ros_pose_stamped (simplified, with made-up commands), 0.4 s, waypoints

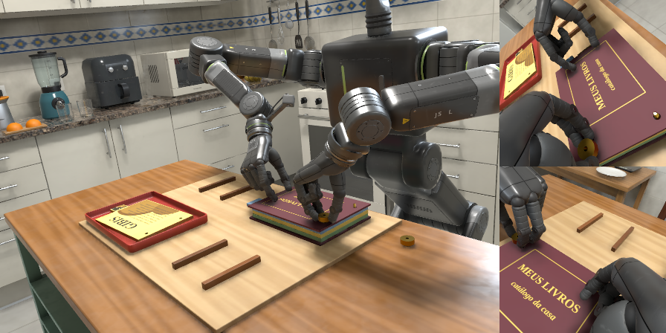R 431 -2 56, -13 45 -88, 96 28 0, 30, tips 17 16 124, 16 78 125, 6 44 72, -10 40 64, -21 39 58. L 480 168 60, 0 1 -100, -4 100 1, 17, tips 16 -31 124, 24 -63 125, 6 -63 124, -10 -43 56, -22 -42 51. Base. Camera 1058 671 395, -61 -74 -29, -75 65 -12
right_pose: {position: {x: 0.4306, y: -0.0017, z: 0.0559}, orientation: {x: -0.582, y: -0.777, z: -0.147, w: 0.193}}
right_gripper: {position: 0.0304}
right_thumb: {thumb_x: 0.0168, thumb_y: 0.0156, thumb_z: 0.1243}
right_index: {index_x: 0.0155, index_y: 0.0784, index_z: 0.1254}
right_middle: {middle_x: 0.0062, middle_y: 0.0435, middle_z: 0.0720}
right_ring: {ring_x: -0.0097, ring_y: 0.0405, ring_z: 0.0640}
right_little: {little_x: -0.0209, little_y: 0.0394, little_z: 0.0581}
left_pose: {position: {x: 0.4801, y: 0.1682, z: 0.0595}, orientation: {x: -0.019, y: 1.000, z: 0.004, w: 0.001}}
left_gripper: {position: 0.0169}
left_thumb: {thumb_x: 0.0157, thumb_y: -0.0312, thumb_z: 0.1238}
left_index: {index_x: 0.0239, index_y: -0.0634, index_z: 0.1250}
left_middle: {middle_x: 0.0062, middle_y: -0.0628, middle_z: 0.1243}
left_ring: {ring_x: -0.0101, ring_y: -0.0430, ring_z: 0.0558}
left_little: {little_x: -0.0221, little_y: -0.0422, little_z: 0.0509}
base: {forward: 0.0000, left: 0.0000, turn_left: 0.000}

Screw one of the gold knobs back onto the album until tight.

right_pose: {position: {x: 0.4301, y: -0.0017, z: 0.0517}, orientation: {x: -0.583, y: -0.776, z: -0.146, w: 0.193}}
right_gripper: {position: 0.0311}
right_thumb: {thumb_x: 0.0148, thumb_y: 0.0153, thumb_z: 0.1244}
right_index: {index_x: 0.0154, index_y: 0.0791, index_z: 0.1256}
right_middle: {middle_x: 0.0062, middle_y: 0.0436, middle_z: 0.0715}
right_little: {little_x: -0.0206, little_y: 0.0395, little_z: 0.0583}
left_pose: {position: {x: 0.4805, y: 0.1674, z: 0.0592}, orientation: {x: 0.409, y: 0.912, z: 0.002, w: -0.001}}
left_gripper: {position: 0.0021}
left_thumb: {thumb_x: 0.0147, thumb_y: -0.0440, thumb_z: 0.1198}
left_index: {index_x: 0.0227, index_y: -0.0567, index_z: 0.1231}
left_middle: {middle_x: 0.0062, middle_y: -0.0588, middle_z: 0.1229}
left_ring: {ring_x: -0.0104, ring_y: -0.0424, ring_z: 0.0560}
left_little: {little_x: -0.0216, little_y: -0.0417, little_z: 0.0512}
base: {forward: -0.0001, left: 0.0000, turn_left: 0.000}
